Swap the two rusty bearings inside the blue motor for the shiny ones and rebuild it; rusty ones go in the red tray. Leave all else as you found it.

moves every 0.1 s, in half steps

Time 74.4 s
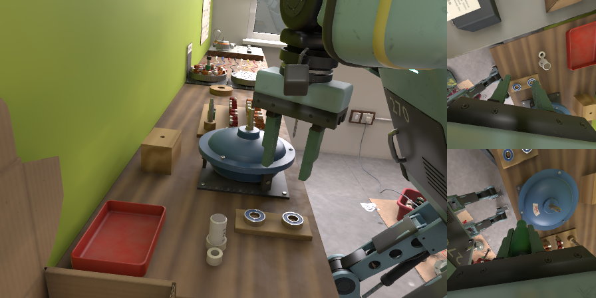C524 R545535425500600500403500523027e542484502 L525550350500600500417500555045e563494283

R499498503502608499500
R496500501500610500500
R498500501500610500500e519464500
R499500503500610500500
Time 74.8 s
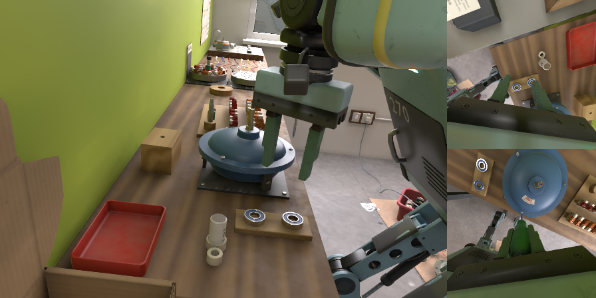C524 R545535425500600500450500587027e546476502 L525550350500600500417500555045e563494283

R499498503500608500500
R499500503500608500500e525462498
R501498502499610498500
R501498502499608498500
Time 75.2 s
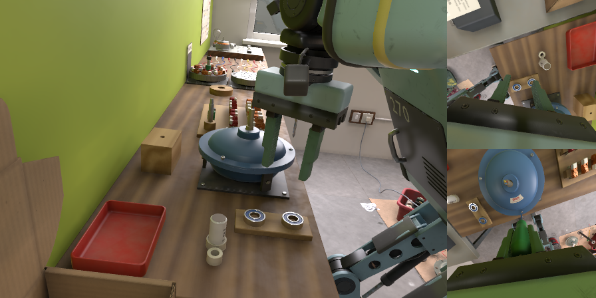C524 R545535426500600500528500596027e551468502 L525550350500600500417500555045e563494283

R501500502502610499500e528460490
R501500502502608499500
R503498501500608500500
R503498501500598500500e517480494
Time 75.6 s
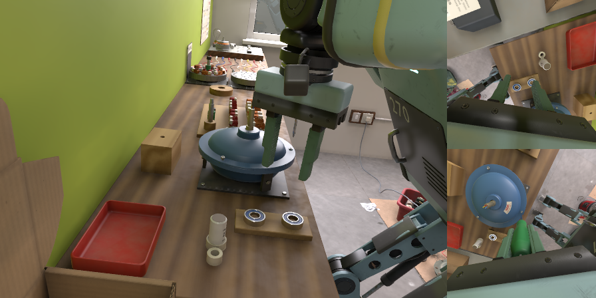C524 R545535426500600500588500547027e557460499 L525550350500600500417500555045e563494283

R501500502500582500500e495506504
R500500500499556498500
R500500500499532498500
R500500500500516500500
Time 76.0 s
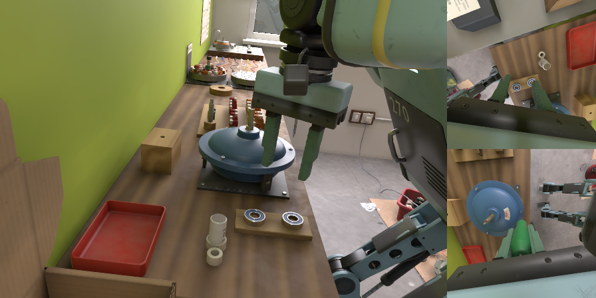C524 R545535426500600500599500514027e557460500 L525550351500600500417500555045e563494283

hold
hold
hold
R500524500500502500500
R500546500500504500500
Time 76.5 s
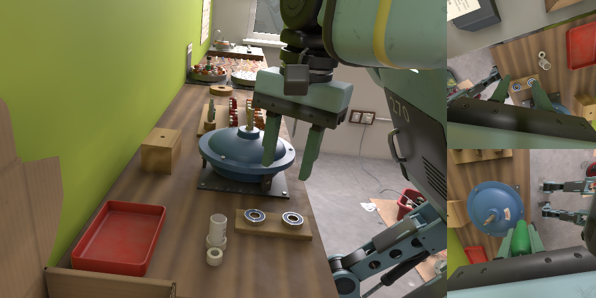C524 R545537426500600500599500511027e557460499 L525550350500600500417500555045e563494283

R500542500502504499500
R500524500
R500510500500494500500
R500506500500482500500
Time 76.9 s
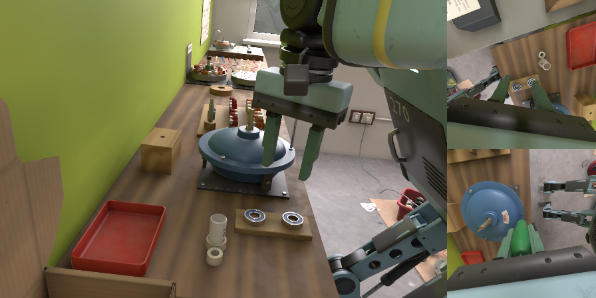C524 R545543426500600500599500510027e555462498 L525550350500600500417500555045e563494283

R498506501500444500500
R498506501500406500500e468548517
R497506499500386500500e456570521
R497506499500382500500
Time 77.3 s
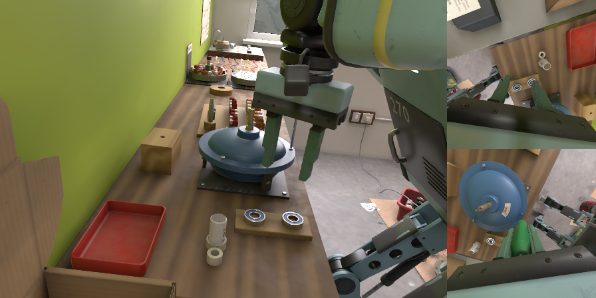C524 R545543426500600501584500555027e549470500 L525550350500600500417500555045e563494283

R499506498497380499500
R499506498497380499500
R499506498498382501500
R501506497500382500500e482534504
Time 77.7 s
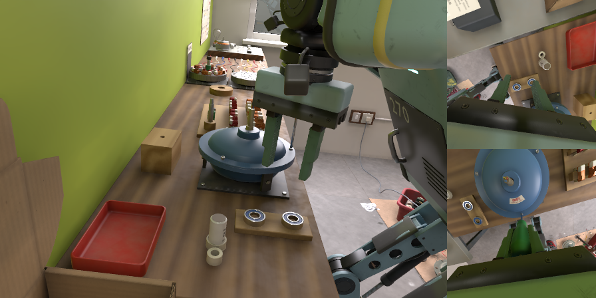C524 R544543425500600500501500600027e544480502 L525550350500600500417500555045e563494283

R502506499500382500500
R502506499499380498500
R500506500499382498500
R500506500499382498500e488532502
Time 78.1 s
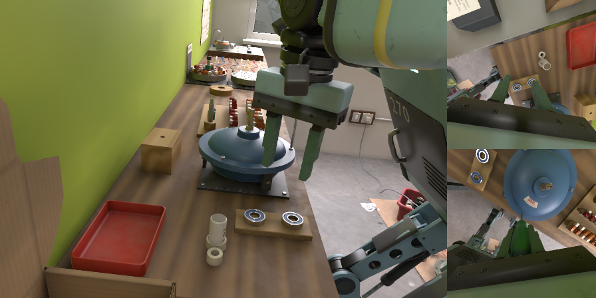C524 R545543425500600500424499565027e540487502 L525550350500600500417500555045e563494283

R503506501500386500500e492522503
R503506501500390500500e494516502
R501506502500388500500
R501506502499384498500
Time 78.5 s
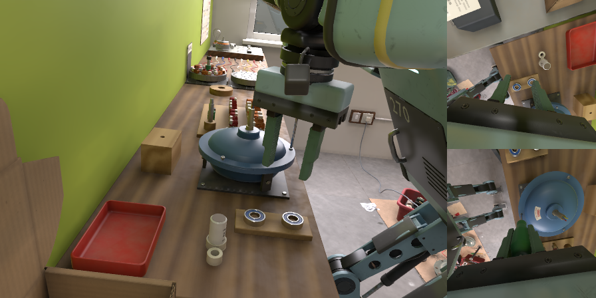C524 R545543425500600500401500488027e539491502 L525550350500600500417500555045e563494283

R501506502500382500500e491530497
R501506502500380500500
R499506503500380500500
R499506503500382500500e492530496
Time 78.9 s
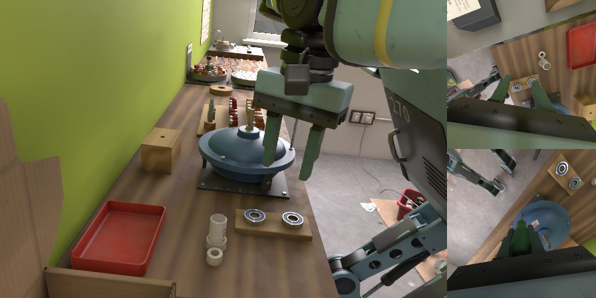C524 R545542425500600500444500417027e537498501 L525550350500600500417500555045e563494283

R499506503500382500500
R498506501500384500500
R498506501500420500500
R498506501498466501500
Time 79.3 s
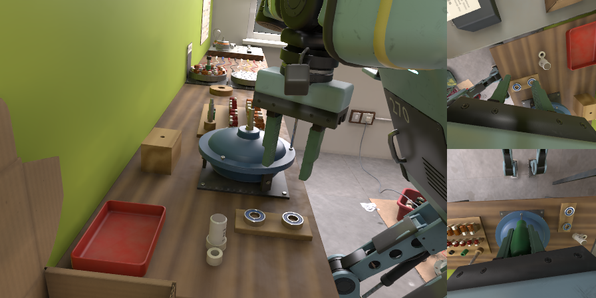C524 R545542425501600501517501401027e536503500 L525550350500600500417500555045e563494283

hold
hold
R498496501
R498486501500506500500e503484501
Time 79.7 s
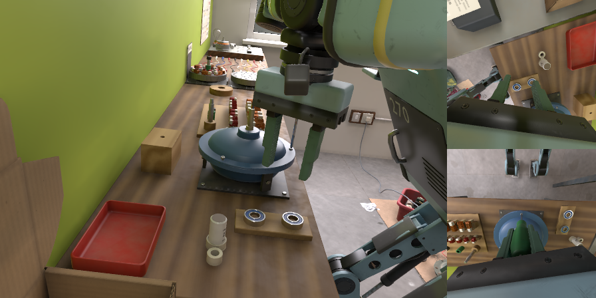C524 R545542426501600500520500402027e536503500 L525550350500600500417500555045e563494283

R499478498501544502500e505472503
R501478497501586502500e509460501
R504482499500604500500e510462505
R502482499499608498500e512462504
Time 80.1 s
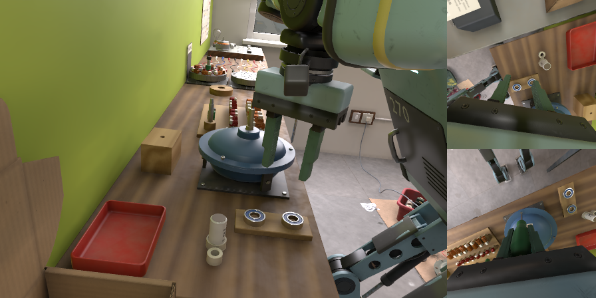C524 R545538425500600500469500405027e537496501 L525550350500600500417500555045e563494283

R499482498499610498500e514458504
R499482498500610500500
R499488498500610500500
R499496498500610500500
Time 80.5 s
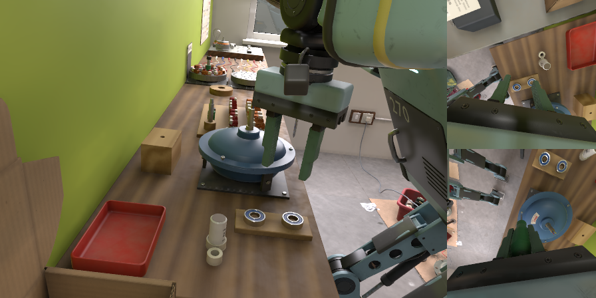C524 R545535425500600500409500458027e540488502 L525550350500600500417500555045e563494283

R498500501502608499500e513468502
R496500501502608499500
R498500501500610500500e518464502
R498500501500608500500
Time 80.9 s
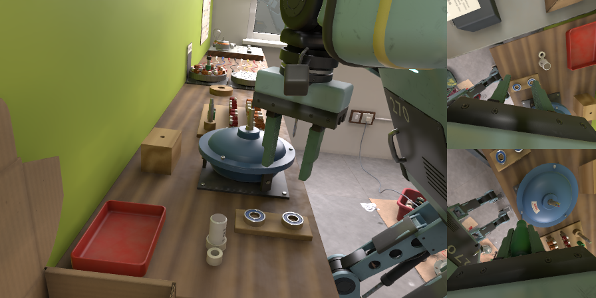C524 R545535425500600500407500536027e543481502 L525550350500600500417500555045e563494283

R498498501500610500500
R499498503500610500500e521464499
R499500503500610500500
R499500503500610500500e525460498
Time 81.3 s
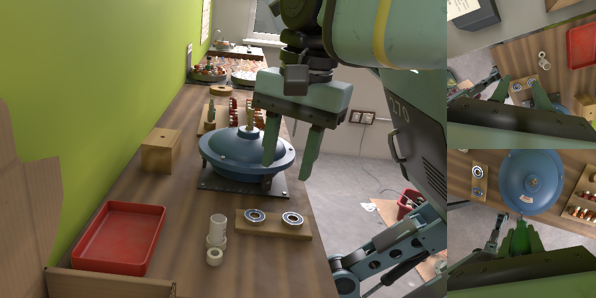C524 R545535425500600500462500593027e548474502 L525550350500600500417500555045e563494283

R499498503502608499500
R501498502502608499500
R501500502500610500500
R501500502500608500500e531460492
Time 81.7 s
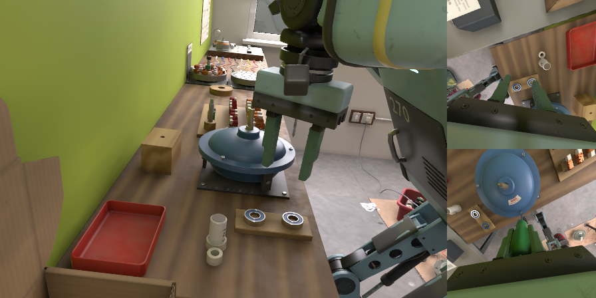C524 R545535426500600500541500591027e553466501 L525550350500600500417500555045e563494283

R501500502500608500500
R501498502500608500500
R503498501500596500500e512486498
R503500501499576498500e491510505
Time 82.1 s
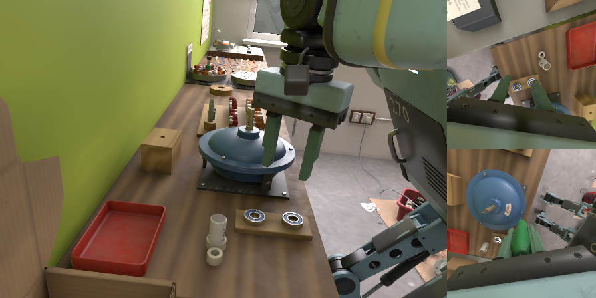C524 R545535426499600500590500544027e558459499 L525550350500600500417500555045e563494283

R500500500499550498500e489512506
R498500501500530500500
R500500500500514500500
hold
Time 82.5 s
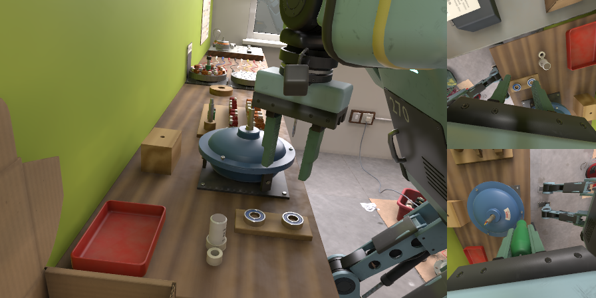C524 R545535426500600500599500511027e557460500 L525550350500600500417500555045e563494283

hold
hold
R502524499500502500500
R504546499500506500500
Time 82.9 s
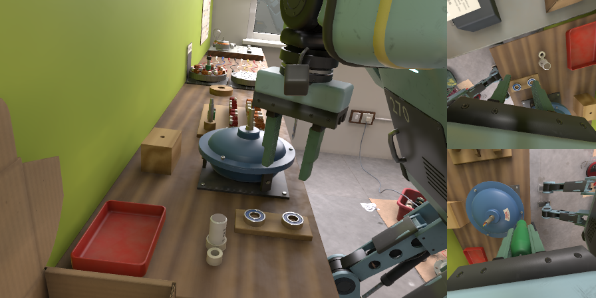C524 R545538426500600500599500510027e557460499 L525550350500600500417500555045e563494283

R503542501
R501522502500500500500
R500510500500494500500
R502508499500482500500
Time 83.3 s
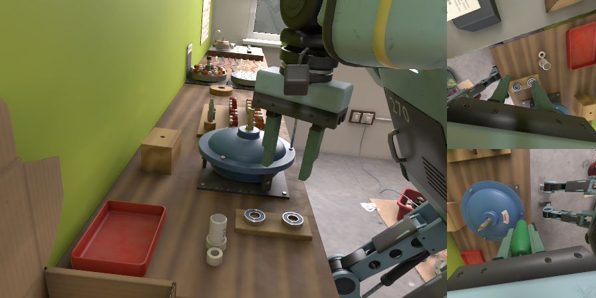C524 R545543426500600500599500512027e555462498 L525550350500600500417500555045e563494283

R500506500500444500500
R499506498500404500500e463554515
R497506499499386498500e455570517
R497506499499384498500
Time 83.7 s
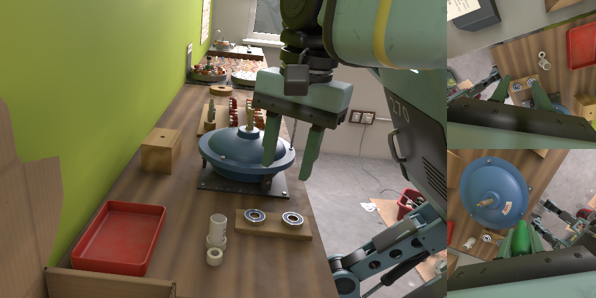C524 R545543426499600501577500564027e549470501 L525550350500600500417500555045e563494283

R499506498499382498500
R501506497500380500500
R501506497499380498500
R499506498499382498500e482538504
